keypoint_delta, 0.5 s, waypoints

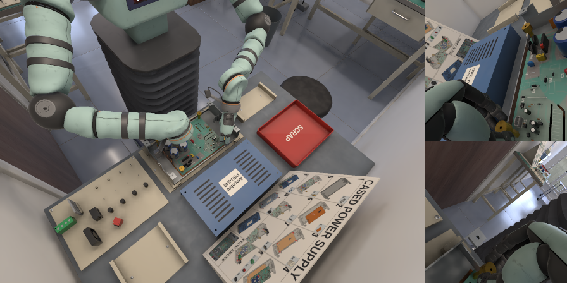R -137 683 369, 0 100 0, -75 0 67, 12, tips 13 26 105, 18 51 106, 3 51 106. L 93 684 387, -1 100 0, -1 0 100, 13, tips 13 -26 105, 18 -51 106, 3 -52 105. Base. Camera 731, 7 88 48, 100 -8 0

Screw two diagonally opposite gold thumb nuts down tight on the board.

R500500501481501503517501498t501515495i499491497m500496498 L499501500511500485491500516t500492499i500507499m501504500 B500500500
